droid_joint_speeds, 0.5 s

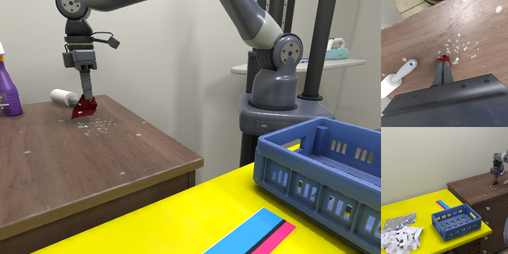R joints 65 53 54 0 73 -18, 306 -532 879, 0 0 -100, 74 68 0, 2. Torso joints 428. Camera 889 -132 1027, -92 -17 -35, -18 98 0

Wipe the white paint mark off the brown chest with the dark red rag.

[-0.12, 0.02, 0.03, 0.00, -0.05, 0.12, 1.00, 0.000]
